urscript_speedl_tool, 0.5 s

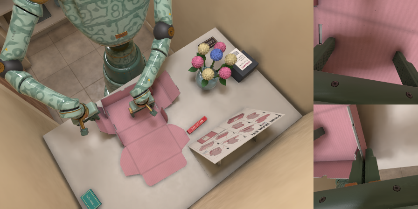R -287 1022 321, 22 97 11, -85 25 -47, 2. L -85 1131 397, -2 100 -1, -87 -3 -49, 100. Base. Camera 1148, -1 94 35, 100 1 0

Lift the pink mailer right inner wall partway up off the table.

speedl(in_tool([0.000, 0.010, 0.001, -0.02, 0.01, 0.01]), a=5) # right
rq_move(195) # right
speedl(in_tool([0.000, 0.000, 0.000, 0.00, 0.00, 0.00]), a=5) # left
rq_move(22) # left
set_base([0.000, 0.000, -0.002])
